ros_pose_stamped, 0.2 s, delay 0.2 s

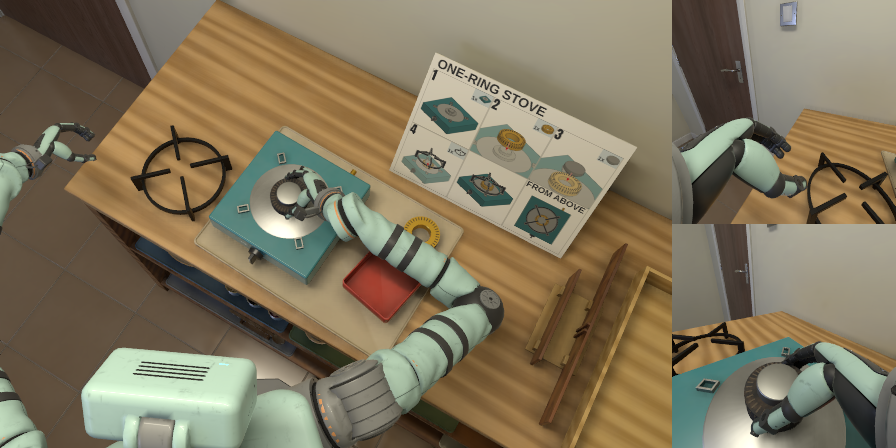R 522 -248 100, 21 61 -76, 94 -33 0, 72, tips 13 -4 105, 19 80 106, 3 82 105. L 705 106 196, -5 -70 -71, -100 7 0, 36, tips 13 -15 105, 18 -63 106, 3 -64 105. Base. Camera -35 -167 1340, 35 -11 -93, -31 -95 0
right_pose: {position: {x: 0.5224, y: -0.2476, z: 0.0996}, orientation: {x: -0.767, y: -0.542, z: -0.279, w: 0.200}}
right_gripper: {position: 0.0724}
right_thumb: {thumb_x: 0.0126, thumb_y: -0.0042, thumb_z: 0.1048}
right_index: {index_x: 0.0185, index_y: 0.0797, index_z: 0.1057}
right_middle: {middle_x: 0.0031, middle_y: 0.0819, middle_z: 0.1052}
left_pose: {position: {x: 0.7050, y: 0.1064, z: 0.1958}, orientation: {x: 0.631, y: -0.676, z: 0.258, w: 0.279}}
left_gripper: {position: 0.0365}
left_thumb: {thumb_x: 0.0131, thumb_y: -0.0145, thumb_z: 0.1047}
left_index: {index_x: 0.0176, index_y: -0.0635, index_z: 0.1058}
left_middle: {middle_x: 0.0034, middle_y: -0.0637, middle_z: 0.1051}
base: {forward: 0.0000, left: 0.0000, turn_left: 0.000}

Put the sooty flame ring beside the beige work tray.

right_pose: {position: {x: 0.5220, y: -0.2489, z: 0.1177}, orientation: {x: -0.768, y: -0.540, z: -0.280, w: 0.200}}
right_gripper: {position: 0.0577}
right_thumb: {thumb_x: 0.0144, thumb_y: 0.0292, thumb_z: 0.1046}
right_index: {index_x: 0.0172, index_y: 0.0584, index_z: 0.1059}
right_middle: {middle_x: 0.0034, middle_y: 0.0699, middle_z: 0.1048}
left_pose: {position: {x: 0.7050, y: 0.1064, z: 0.1959}, orientation: {x: 0.631, y: -0.676, z: 0.259, w: 0.280}}
left_gripper: {position: 0.0362}
left_thumb: {thumb_x: 0.0132, thumb_y: -0.0144, thumb_z: 0.1047}
left_middle: {middle_x: 0.0041, middle_y: -0.0631, middle_z: 0.1051}
